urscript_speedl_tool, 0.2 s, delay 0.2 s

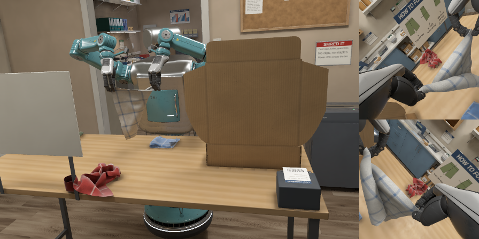R -322 214 1377, 6 98 17, -9 17 -98, 0, tips 16 40 123, 21 55 124, 4 56 124. L -112 214 1323, 3 98 17, 39 -17 90, 0, tips 14 -42 122, 21 -54 124, 4 -54 124. Base. Camera 536, -2 27 96, 100 7 0

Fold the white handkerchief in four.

speedl(in_tool([0.000, 0.000, 0.000, 0.00, 0.00, 0.00]), a=5) # right
rq_move(255) # right
set_thumb([0.000, 0.000, 0.000]) # right
set_index([0.000, 0.000, 0.000]) # right
set_middle([0.000, 0.000, 0.000]) # right
speedl(in_tool([0.002, -0.001, 0.002, 0.00, 0.00, 0.00]), a=5) # left
rq_move(255) # left
set_thumb([0.000, 0.000, 0.000]) # left
set_index([0.000, 0.000, 0.000]) # left
set_middle([0.000, 0.000, 0.000]) # left
set_base([0.000, 0.000, 0.00])
